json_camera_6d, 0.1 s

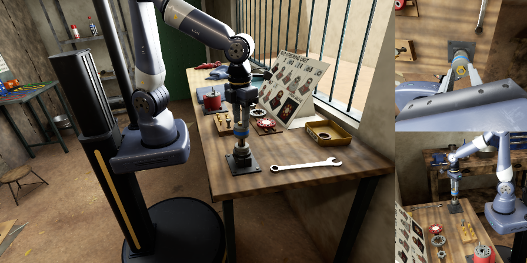R 141 -33 678, 12 87 48, 44 39 -81, 34. Base. Camera 491, -12 -87 -48
{"arm": {"position": [0.141, -0.033, 0.678], "rotation": [0.892, -0.308, 0.330, 0.435, 0.392, -0.811], "gripper": 0.034}, "base": [0.000, 0.000, 0.000]}

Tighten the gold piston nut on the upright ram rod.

{"arm": {"position": [0.141, -0.034, 0.677], "rotation": [0.893, -0.308, 0.329, 0.434, 0.392, -0.811], "gripper": 0.036}, "base": [0.000, 0.000, 0.000]}
